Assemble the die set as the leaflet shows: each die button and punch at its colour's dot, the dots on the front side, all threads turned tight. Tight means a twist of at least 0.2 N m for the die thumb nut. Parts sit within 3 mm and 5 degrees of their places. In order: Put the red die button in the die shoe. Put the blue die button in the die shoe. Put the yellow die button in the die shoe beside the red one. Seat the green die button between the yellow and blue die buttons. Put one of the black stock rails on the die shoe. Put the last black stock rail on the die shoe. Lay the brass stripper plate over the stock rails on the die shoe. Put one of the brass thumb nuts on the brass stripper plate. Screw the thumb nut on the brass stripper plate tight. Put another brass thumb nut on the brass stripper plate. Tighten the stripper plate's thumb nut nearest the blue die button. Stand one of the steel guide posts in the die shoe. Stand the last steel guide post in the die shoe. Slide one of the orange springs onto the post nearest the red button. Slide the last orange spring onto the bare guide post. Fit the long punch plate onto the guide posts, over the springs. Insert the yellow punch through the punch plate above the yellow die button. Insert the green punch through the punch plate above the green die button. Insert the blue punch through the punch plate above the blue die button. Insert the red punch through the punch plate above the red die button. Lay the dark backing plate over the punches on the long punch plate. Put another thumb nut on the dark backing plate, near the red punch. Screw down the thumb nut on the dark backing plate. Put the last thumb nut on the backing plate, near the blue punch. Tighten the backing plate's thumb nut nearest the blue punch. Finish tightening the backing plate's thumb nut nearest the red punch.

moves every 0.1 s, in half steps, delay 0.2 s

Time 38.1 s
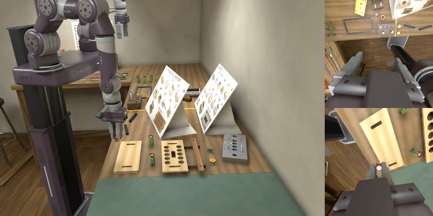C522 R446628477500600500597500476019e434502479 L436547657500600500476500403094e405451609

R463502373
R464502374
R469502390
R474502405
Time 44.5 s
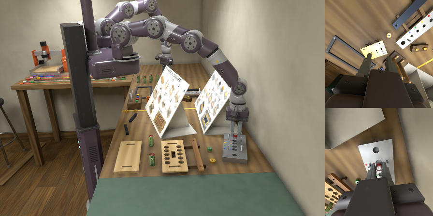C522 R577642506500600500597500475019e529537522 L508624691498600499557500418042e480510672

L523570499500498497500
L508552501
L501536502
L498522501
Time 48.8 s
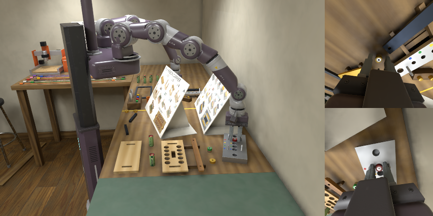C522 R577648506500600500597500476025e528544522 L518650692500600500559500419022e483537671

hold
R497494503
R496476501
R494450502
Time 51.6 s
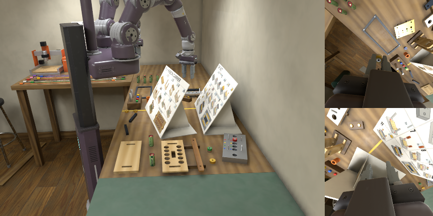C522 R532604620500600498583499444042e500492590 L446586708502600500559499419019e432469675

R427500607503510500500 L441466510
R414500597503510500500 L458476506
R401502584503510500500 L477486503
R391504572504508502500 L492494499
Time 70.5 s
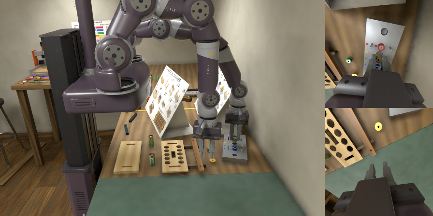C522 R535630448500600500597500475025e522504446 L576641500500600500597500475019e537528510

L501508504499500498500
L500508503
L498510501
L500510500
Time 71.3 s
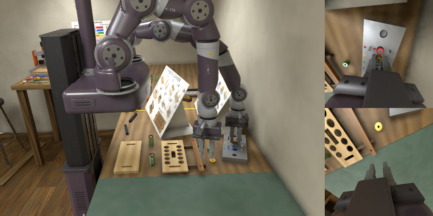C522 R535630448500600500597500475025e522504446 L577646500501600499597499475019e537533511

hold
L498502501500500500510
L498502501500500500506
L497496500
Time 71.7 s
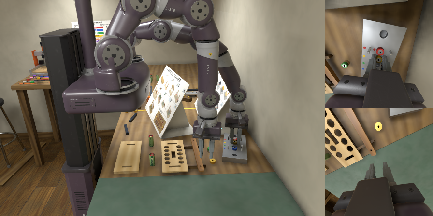C522 R535630448500600500597500475025e522504446 L577647500501600499597499475029e537534511

L496474501
L496450501
L492422506
L482402512
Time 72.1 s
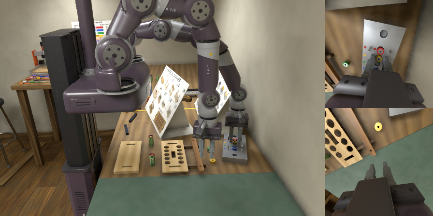C522 R535630448500600500597500475025e522504446 L577642500501600499597499475025e537529511

L461396532
L443400550501500502503
L434406565
R498498504499500498503 L433410573500500503504
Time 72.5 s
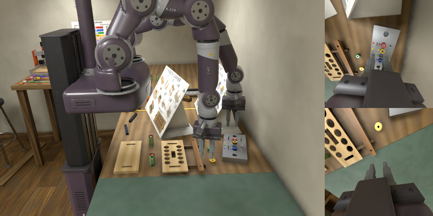C522 R535630448500600500597500475025e522504446 L570621507502600499597498475026e533505515

R502498519 L437412581
R507498541500500500508 L441412582
R516498567 L442410584
R521498589500498500506 L445412587
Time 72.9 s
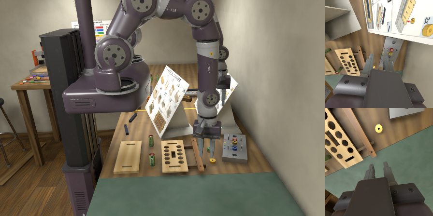C522 R536630451500600500597500475036e523504448 L558605521502600499597498475030e526489523

R525498606 L446414589
R526496613 L446420591503500503504
R526498611 L442440597
R524502602 L436462605
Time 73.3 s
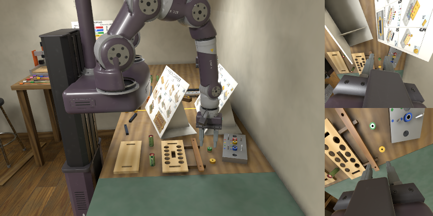C522 R542630473500600499597500476042e521507464 L545585541502600499597498475034e508469537

R518516581 L431482608
R513530559 L428494611
R507544533 L422498606
R503550516 L415498601501500502503
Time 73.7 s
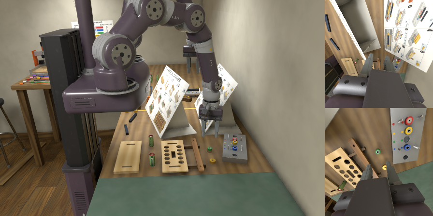C522 R546634491500600499597500476042e520514475 L531580565501600499597498475034e497465549

R500544503 L406498593
R499532498 L397498585
R499518498 L389502570504500502500
R499510498 L387512554
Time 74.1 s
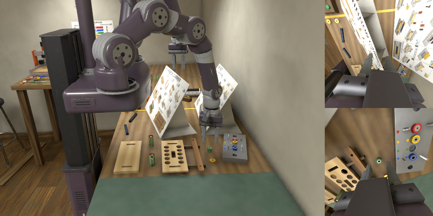C522 R547643493500600499597500476042e522523477 L512580585502600498597498475037e487464560

R499504498 L391536538
L397560523
L404578509
L405590501
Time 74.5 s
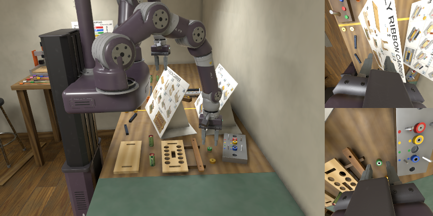C522 R547645493500600500597500476042e522524477 L490588594502600499597498475037e478467570

L406594492
L406592484
L406594477
L412596472
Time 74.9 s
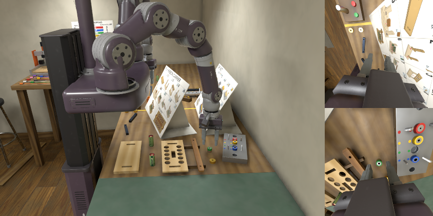C522 R547645494500600500597500476042e522524477 L471608594500600499597500475037e469482585

L420596472
L430598475
L452592480
L476580486
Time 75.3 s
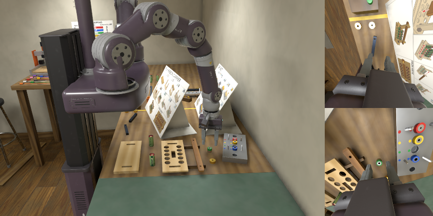C522 R547645494500600500597500476042e522524477 L454629589501600499597498475037e452503596

L491560492
L496542495
L499524498
L499514498
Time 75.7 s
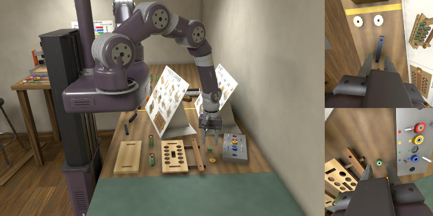C522 R547645494500600500597500476042e522524477 L450643587501600499597499475037e448517599

hold
hold
hold
Le517494429
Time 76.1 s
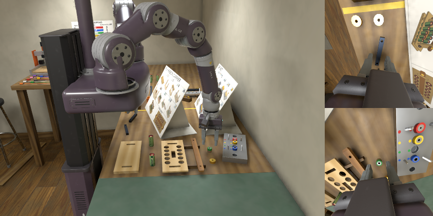C522 R547645493500600500597500476042e522524477 L450645587500600500597500475037e448519599

Le517494429
R502500496 L502500496
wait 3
R497516497500500500494 L500512500500500500493
R499530496 L503526503
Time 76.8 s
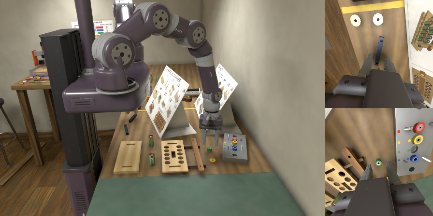C522 R547645493500600500597500476042e522524477 L451645587500600500597500475037e448520599

R499530496 L503532503
R499520498 L500526500
R499510498 L499518498
R499504498502500499473 L499510498
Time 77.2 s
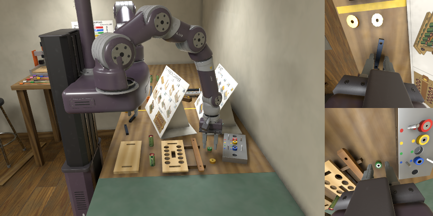C522 R547650493500600500597500476036e523530477 L451651588500600499597500475030e449526600

L499504498
L499500498
hold
L500500497501500502476
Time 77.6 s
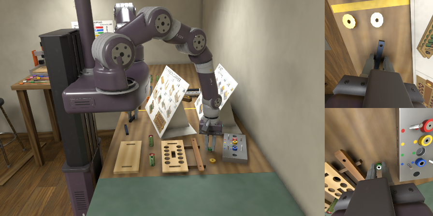C522 R547651493501600500597500476018e523530477 L451653588500600500597500475030e449527600

hold
L499498498
hold
hold
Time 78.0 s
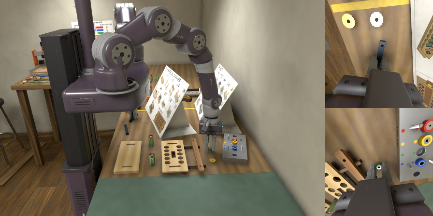C522 R547651493501600500597500476018e523530477 L451653588500600500597500475014e449528600

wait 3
R499490498
R499474498
R500448497 L499490498
R500422497 L499474498
R506412498 L499454498
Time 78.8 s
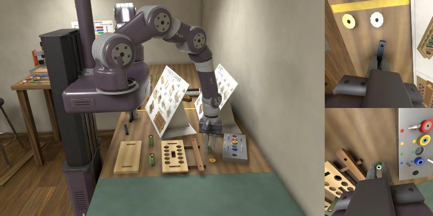C522 R547649493501600500597499476018e522528477 L451653588499600500597501475014e449528600

R513420497 L499436496
R533438499 L499426498
R558460499500500503500 L499428498
R581480501 L502440499
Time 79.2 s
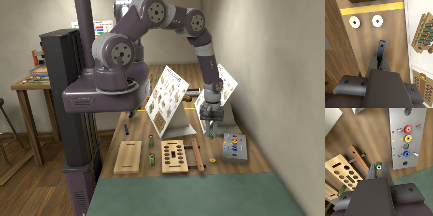C522 R549631493501600500597499476018e521512474 L451642588499600500597501475014e450515598

R594496501 L502456499
R585512500 L499472498
R566528498
R540544498
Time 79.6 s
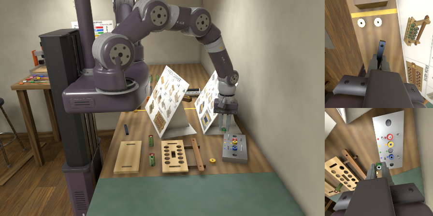C522 R567628493499600500597501476018e528519471 L451631588499600500597501475014e450504595

R520556499
R507552499 L499498498
R500540497
R499526498
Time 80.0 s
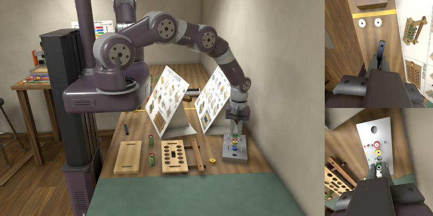C522 R574638493499600500597501476018e531532471 L451630588499600500597501475014e450504595

R499516498
R499508498
hold
hold
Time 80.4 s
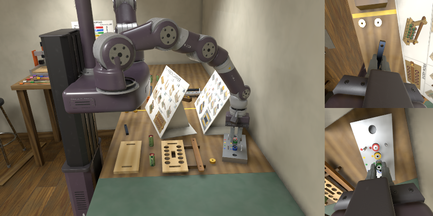C522 R575643493500600500597500476018e531537471 L451630588499600500597501475014e450504595

hold
hold
hold
L497498497
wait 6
R497500497
R497504497
R497508497
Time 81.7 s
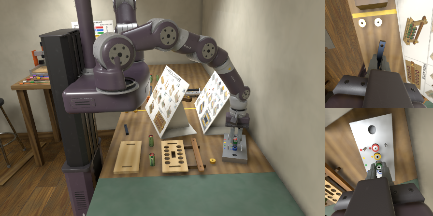C522 R575643493500600500597500476018e531537471 L451630588499600500597501475014e450504595

R499510498 L497496497
R499510498
R497510497
R499510498500500497500
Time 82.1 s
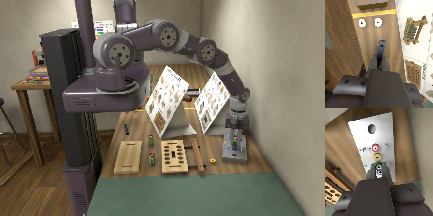C522 R575645493500600500597500476018e531538471 L451630588499600500597501475014e450504595

R499508498
R497506500
hold
L499498498
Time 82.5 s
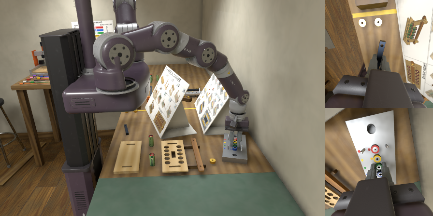C522 R575648493501600500597499476018e531541471 L451630588499600500597501475014e450504595

hold
hold
R499498498
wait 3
R499498498500500500510 L513482503
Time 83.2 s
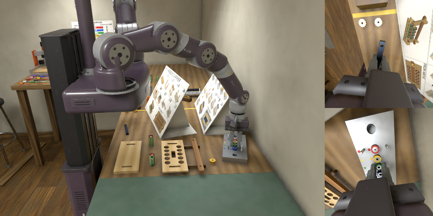C522 R575648493501600500597499476018e531541471 L451630588499600500597501475014e450504595

R499498498500500500507 L528464508
L548444515
L565428516
L576414517
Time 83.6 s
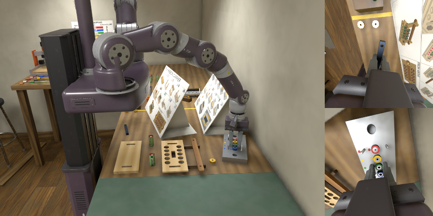C522 R575648493501600500597499476025e531541471 L457624590499600500597501475014e457497594

L578412513
L577414512
L572418508
R497486500 L573416507
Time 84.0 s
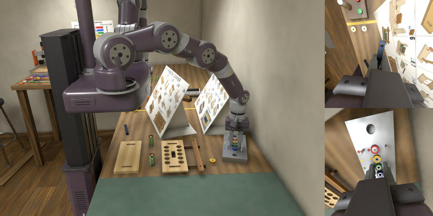C522 R575648493501600500597499476025e531541471 L474606593500600501597500475014e472480584

R496470498 L578412500
R495448494 L585416490
R491428489 L590424483
R482430478 L594444472
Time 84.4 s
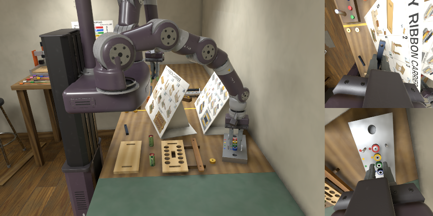C522 R574644493501600500597499476025e531538471 L488590593499600501597501475014e478469573

R467448463 L599468460
R449470444 L602486445
R431486422 L601496430
R422494409 L593500418
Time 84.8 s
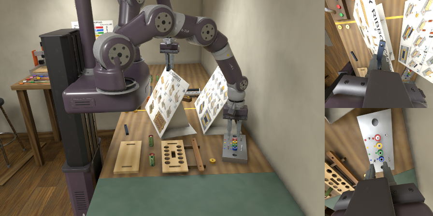C522 R568631486501600500597499476025e529518468 L512580585499600501597502475014e488464559

R417498405 L586500409
R417498405 L578500402
R417498405 L574500398
R422498414 L570504393
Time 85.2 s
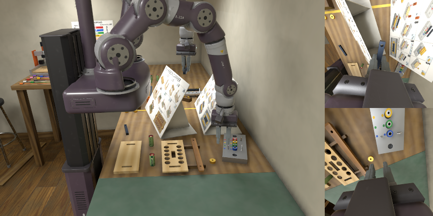C522 R551630466501600501597499476025e526508458 L531581567499600501597501475014e498465549

R433500428 L564510393
R449500444 L563516391
R464500460 L560522391
R478498477 L559524392
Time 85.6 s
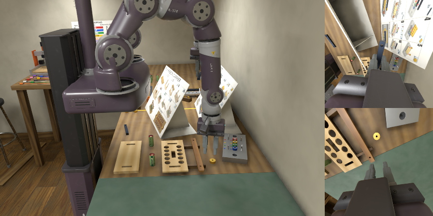C522 R537630451501600501597499476025e523504448 L545583544499600501597501475014e507469538

R491498489 L562526392
R495500497 L563530397499500498500
L559538402
L555556416
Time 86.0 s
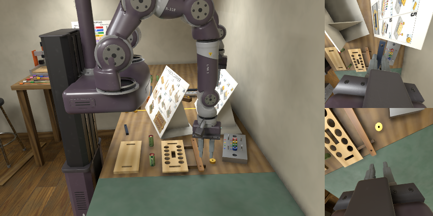C522 R535630448501600500597500476025e523504446 L559589522499600501597501475014e517477525

L548578429
L545594442
L545604448
L544604453
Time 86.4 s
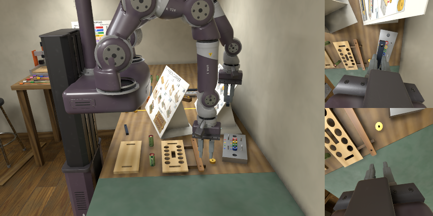C522 R535630448500600500597500476025e523504446 L570604506498600501597502475014e528494515

L543600457
L535590466
L527578476
L517558486
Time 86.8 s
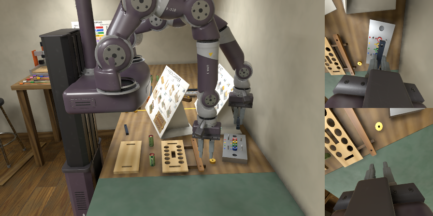C522 R535630448500600500597500476025e523504446 L579626496498600501597502475014e535518509

L509542495
L504526499
L500514500
L500506500
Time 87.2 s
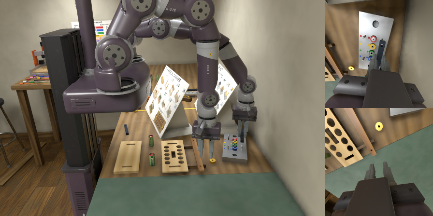C522 R535630448500600500597500476025e522504446 L582635494499600500597501475014e536528508

hold
hold
hold
hold
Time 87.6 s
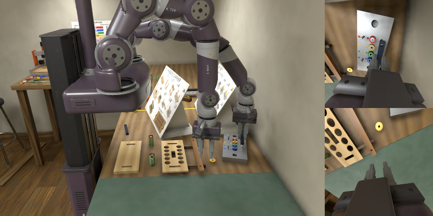C522 R535630448500600500597500476025e522504446 L582637494500600500597500475014e536530508

hold
R497498503 L497496503
hold
hold
hold
L498498501
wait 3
